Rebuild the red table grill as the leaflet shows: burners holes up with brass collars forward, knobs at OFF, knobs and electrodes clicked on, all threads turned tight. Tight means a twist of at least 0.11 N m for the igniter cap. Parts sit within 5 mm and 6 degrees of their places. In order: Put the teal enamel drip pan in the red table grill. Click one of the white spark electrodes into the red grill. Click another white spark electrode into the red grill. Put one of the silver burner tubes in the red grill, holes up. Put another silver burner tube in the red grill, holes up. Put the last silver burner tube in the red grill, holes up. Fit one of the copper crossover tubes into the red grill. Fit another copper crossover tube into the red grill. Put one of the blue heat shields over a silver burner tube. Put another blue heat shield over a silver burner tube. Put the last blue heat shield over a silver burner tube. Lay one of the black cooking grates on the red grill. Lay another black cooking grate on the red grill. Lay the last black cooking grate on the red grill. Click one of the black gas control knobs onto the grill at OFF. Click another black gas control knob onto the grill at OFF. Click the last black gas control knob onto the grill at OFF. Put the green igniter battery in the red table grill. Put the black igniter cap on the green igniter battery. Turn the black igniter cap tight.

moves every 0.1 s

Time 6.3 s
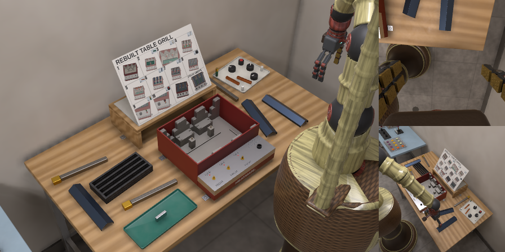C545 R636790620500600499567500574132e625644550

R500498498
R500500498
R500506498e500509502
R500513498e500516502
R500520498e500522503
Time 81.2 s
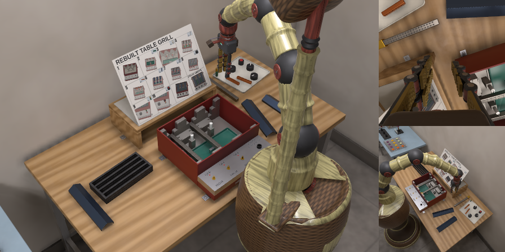C545 R539822664500600499539499408035e562694578

B497473500
B498484500
hold
hold
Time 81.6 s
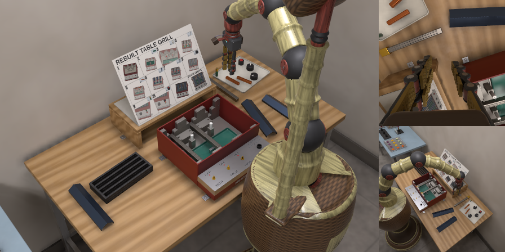C545 R543822667500600499539499408035e568694583

hold
hold
hold
R504504505500504500500
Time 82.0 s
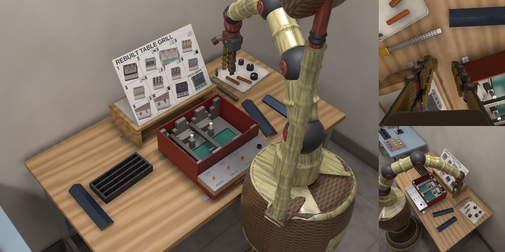C545 R543822667500600499539499408035e568694583

R506509510500509500500
R513517519500517500500
R519524527500525500500
R519529531501531500500
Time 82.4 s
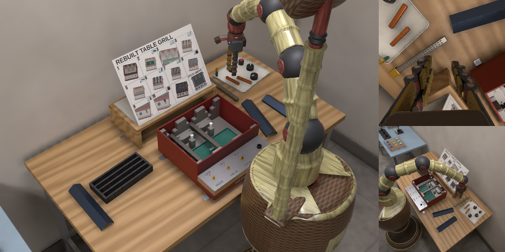C545 R549831677500600498511498401035e569702591

R513530531501535500500
R500531528501536500500
R488531524501536500500
R477531520501535499500
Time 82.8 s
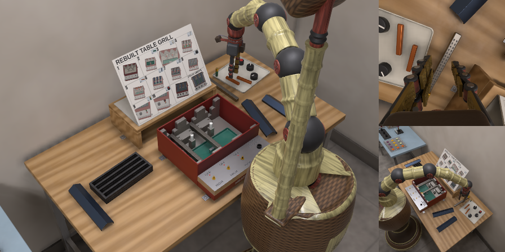C545 R548845689500600498460498408035e569717602

R471530518502534499500
R471527514502529500500
R475523511502523500500
R484517507501515500500
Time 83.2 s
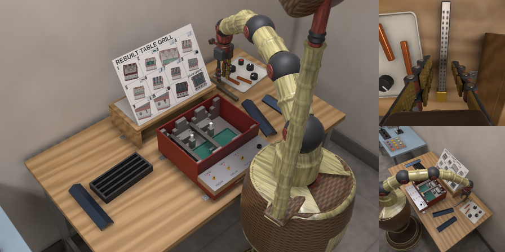C545 R537857695501600499428500430035e562733608

R491512504501508501500
R497504501501504501500
R500499499
hold
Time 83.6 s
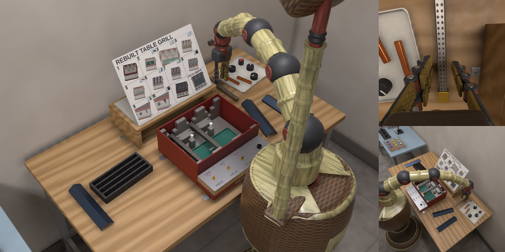C545 R536860696500600499424500434035e561737609

hold
R499502499
R500508498
R500515498
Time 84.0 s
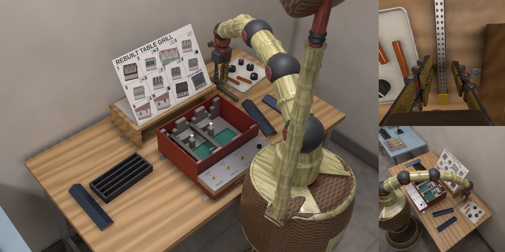C545 R535862696500600499425500434035e561738609

R500519498
R500519498
R500515498501500500500
R500509498
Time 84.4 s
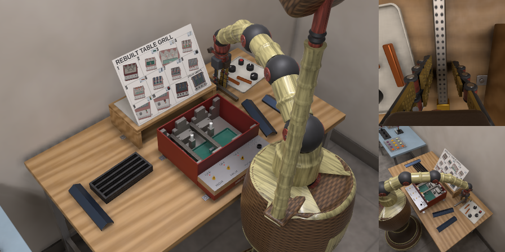C545 R535870696500600499425500434035e560744610

R500504498
R501501498
hold
hold
R500498499500500500474
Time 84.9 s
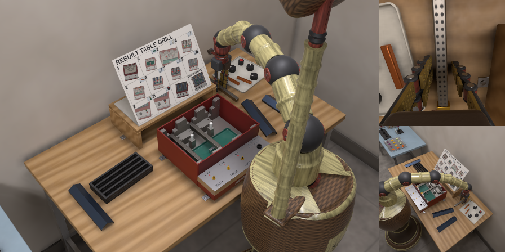C545 R535872696500600500425500434035e560745611

hold
hold
hold
hold
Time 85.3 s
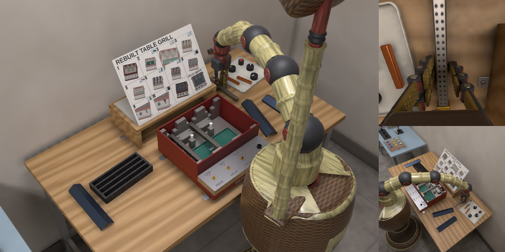C545 R535872696500600499425500434024e560745611

hold
hold
hold
hold
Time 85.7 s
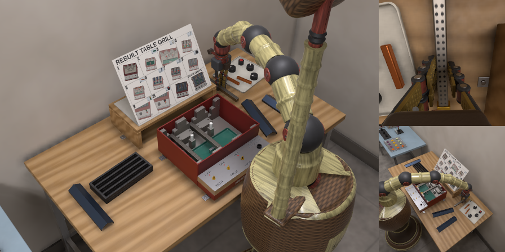C545 R535872696500600499425500434019e560745611

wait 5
R500497498
hold
hold
R501488498500499500500
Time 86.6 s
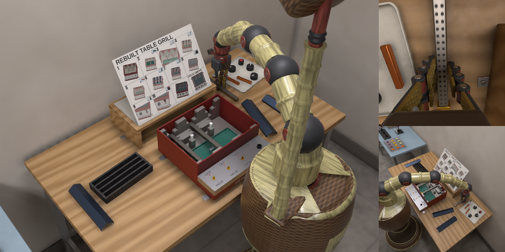C545 R535872696500600500425500434019e560745610

R503479496500497500500
R512470489501490500500
R523468478500481500500
R534468473500474500500
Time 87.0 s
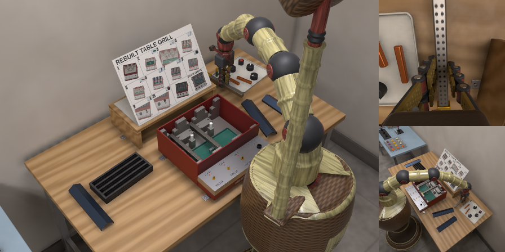C545 R540862692500600501435501424019e563732607

R540472471499471500500
R543477472499468499500
R542480473499467499500
R541481474499466499500
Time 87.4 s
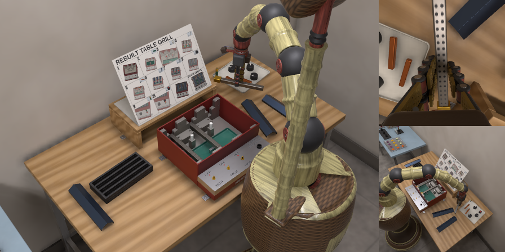C545 R558852681500600501476501403019e573716600

R540481473499465499500
R538481472499464499500
R536481470499464499500
R532481468499464499500
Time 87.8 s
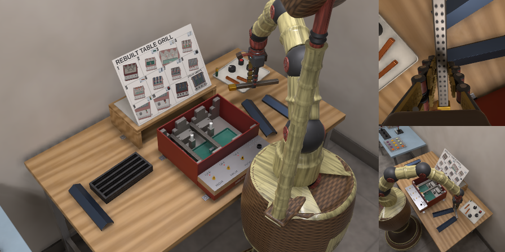C545 R574845669500600500527500404019e582704592

R527480466499464499500
R518479462499464499500
R509479459499464500500
R496480458499464500500
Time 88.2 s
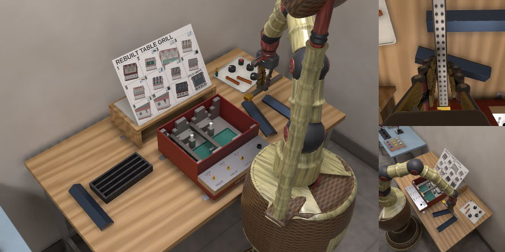C545 R582837654500600500572500431019e586692581

R485482459499464499500
R475484462499465499500
R468486465499465500500
R464488467499464500500
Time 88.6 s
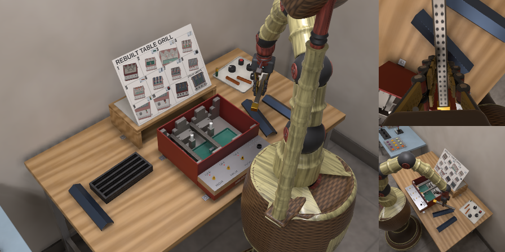C545 R573831638501600500597499476019e582683569

R462489468499465500500
R460490467499466500500
R458491467499466500500
R456494467499467501500
